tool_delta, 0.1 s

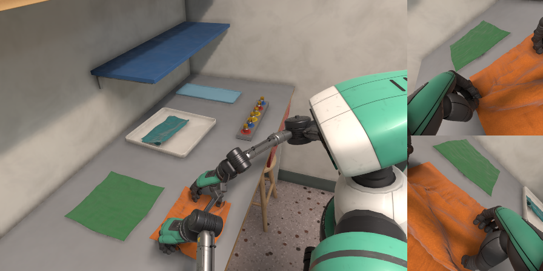R -22 745 695, 0 100 0, -93 1 37, 65, tips 15 9 125, 21 90 126, 4 87 125, -12 87 122, -28 88 109. L -105 724 519, 1 99 12, 88 5 -46, 0, tips 15 -52 119, 22 -59 125, 4 -56 125, -12 -52 122, -28 -54 109. Base. Camera 760, -3 56 83, 100 5 0

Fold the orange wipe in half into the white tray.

R500500503501500500451t502535494i499482500m500486499r500496500l500496500 L500499500t508466474i497529485m501514493r500500500l500499500
